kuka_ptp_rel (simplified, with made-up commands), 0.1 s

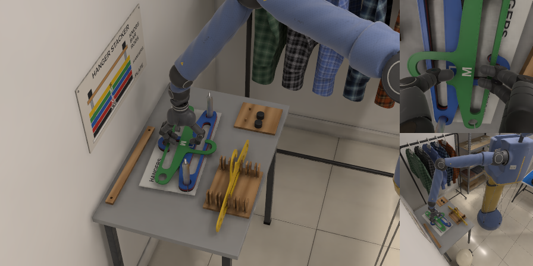R joints 26 94 -91 74 -26 18 135, 222 -1016 821, 0 0 -100, 59 -81 0, 49, tips 0 -37 159, 15 35 161, -15 35 161. Torso joints 926. Base. Camera 1211 302 2504, -45 -55 -71, -75 66 -3

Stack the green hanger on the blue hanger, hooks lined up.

PTP_REL {A1 -0.12, A2 -0.27, A3 -0.08, A4 -0.25, A5 0.20, A6 0.01, A7 0.08}
GRIP(49.8)
